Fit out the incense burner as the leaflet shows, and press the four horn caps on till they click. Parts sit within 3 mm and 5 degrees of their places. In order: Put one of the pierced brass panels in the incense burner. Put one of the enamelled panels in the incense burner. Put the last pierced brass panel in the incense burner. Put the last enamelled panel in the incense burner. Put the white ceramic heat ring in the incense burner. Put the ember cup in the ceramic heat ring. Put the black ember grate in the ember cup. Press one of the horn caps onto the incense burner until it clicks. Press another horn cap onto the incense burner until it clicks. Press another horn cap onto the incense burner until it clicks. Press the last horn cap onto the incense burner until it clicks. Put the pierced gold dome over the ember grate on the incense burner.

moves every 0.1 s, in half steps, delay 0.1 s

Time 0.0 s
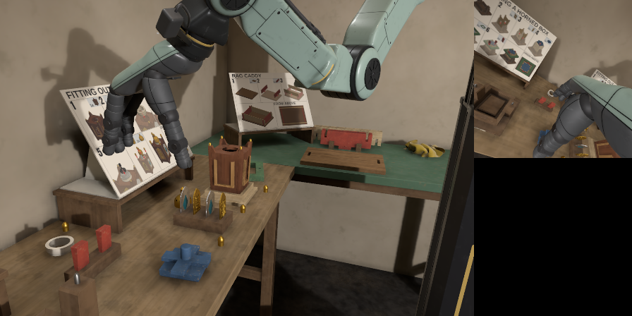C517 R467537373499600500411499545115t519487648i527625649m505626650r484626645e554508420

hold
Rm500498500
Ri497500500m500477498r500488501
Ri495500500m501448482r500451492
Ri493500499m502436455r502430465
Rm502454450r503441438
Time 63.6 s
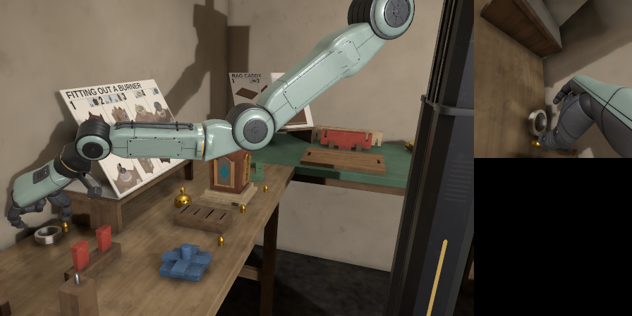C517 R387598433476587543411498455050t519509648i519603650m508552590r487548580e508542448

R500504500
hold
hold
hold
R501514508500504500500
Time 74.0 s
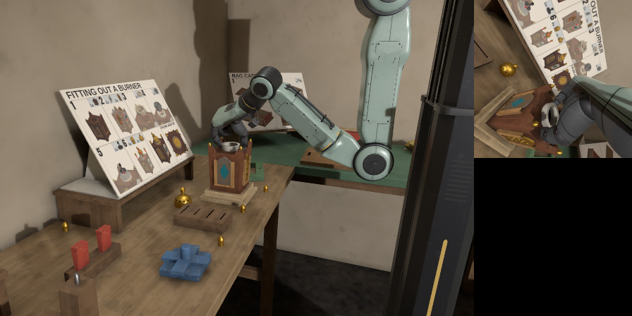C517 R497570512512587548405496531035t519520648i519592649m508554576r486552568e590566468

Rt500508499i501492499
Rt501500500i500499500
R500506502t500499500i500501500
hold
Rt500498500i501500500
R502502500t501498500
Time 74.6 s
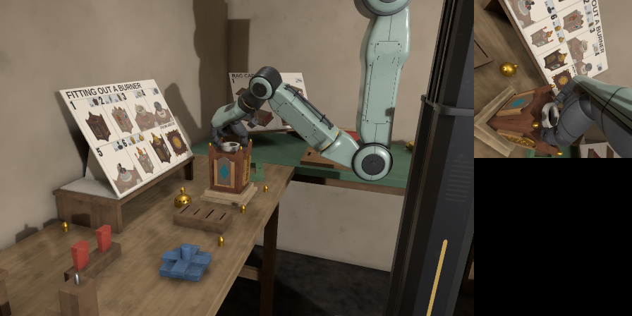C517 R496570512513587548405497531037t519519648i519595650m508554576r486552568e590566468

R502492500t501493500i500504500m500500501r500500501
R502480500t501488500i500508500m500499506r500498505
R502468500t501487500i500508500m500498509r500499506
R498464502498500500500t500494500i500504500m500498509r500499506
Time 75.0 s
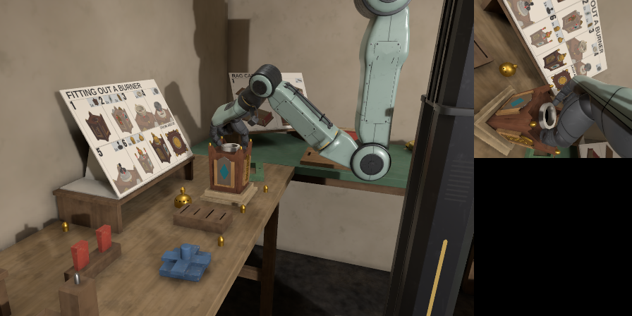C517 R497568512513587548405497531044t519513648i519599650m508554578r487552569e588566468

R490470519494504501500t500500501m500500507r500499506
R480476540486506504500t500503500i500499500r500498505
R472478561481508506500r500498504
R466476574477512509500m500500501
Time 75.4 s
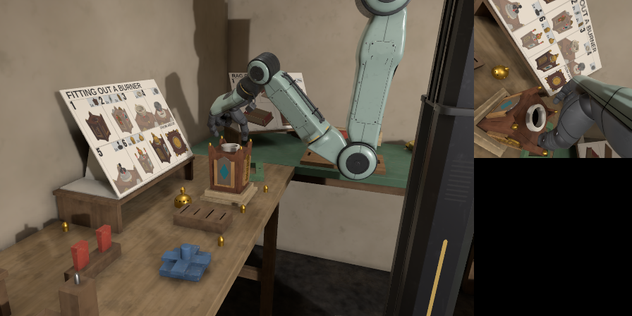C517 R495562516513589543406497533051t520508649i519603650m508553588r487549577e579566470

R459478583473514513500
R451482590471514515500
R450488594471514515500
R448494594471516515500
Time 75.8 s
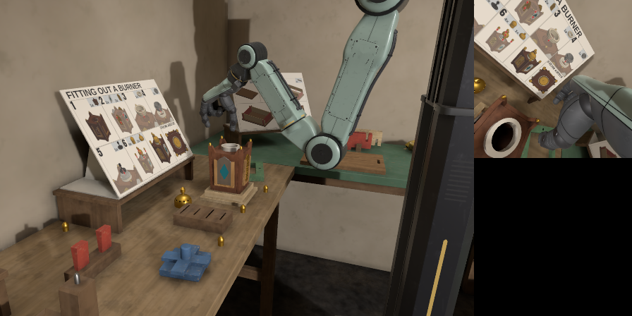C517 R485558532508597523410498543049t520510648i519603650m508553589r487548579e562563481

R445504590472516517500
R443514587474516519500
R440524581474516521500
R438534577474516523500
